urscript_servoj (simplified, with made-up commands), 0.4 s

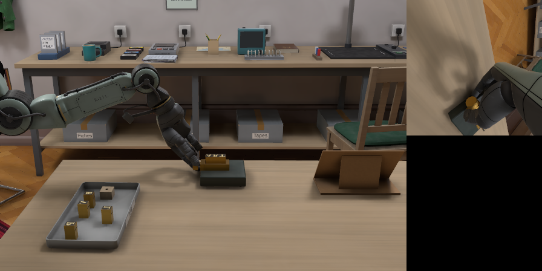R joints -13 30 79 -1 -78 -101, 763 104 43, 62 -49 -62, 0 79 -62, 19, tips 20 30 149, 20 83 150, 8 53 89, -13 49 79. Torso joints 613. Base. Camera 825 -1101 550, -3 94 -33, 100 3 -1
servoj([-0.2218, 0.5201, 1.3710, -0.0240, -1.3690, -1.7637])
rq_move(214)
set_thumb([0.020, 0.030, 0.149])
set_index([0.020, 0.083, 0.150])
set_middle([0.008, 0.053, 0.089])
set_ring([-0.013, 0.049, 0.079])
set_torso([0.613])
set_base([0.000, 0.000, 0.0000])

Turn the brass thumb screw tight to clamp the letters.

servoj([-0.3013, 0.5466, 1.2991, -0.2408, -1.3801, -1.7488])
set_index([0.020, 0.082, 0.150])
set_base([0.000, 0.000, -0.0001])
